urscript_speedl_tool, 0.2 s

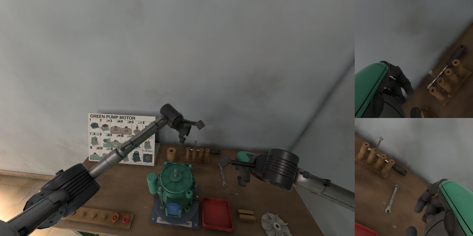R 214 430 266, 1 100 0, 19 0 98, 12, tips 17 28 106, 17 66 108, 6 43 74, -10 40 66, -21 39 60. L 37 439 463, 1 100 -1, -42 0 -91, 10, tips 17 -29 106, 18 -65 108, 6 -44 74, -10 -41 66, -21 -39 59. Base. Camera 693, 0 57 82, 100 0 0

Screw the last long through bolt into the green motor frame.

speedl(in_tool([0.000, 0.000, 0.000, 0.00, 0.00, 0.00]), a=5) # right
rq_move(222) # right
set_thumb([0.000, 0.000, 0.000]) # right
set_index([0.000, 0.000, 0.000]) # right
set_middle([0.000, 0.000, 0.000]) # right
set_ring([0.000, 0.000, 0.000]) # right
set_little([0.000, 0.000, 0.000]) # right
speedl(in_tool([0.053, -0.201, 0.034, 0.00, 0.00, -0.66]), a=5) # left
rq_move(229) # left
set_thumb([0.000, 0.000, 0.000]) # left
set_index([0.000, 0.000, 0.000]) # left
set_middle([0.000, 0.000, 0.000]) # left
set_ring([0.000, 0.000, 0.000]) # left
set_little([0.000, 0.000, 0.000]) # left
set_base([0.000, 0.000, 0.00])
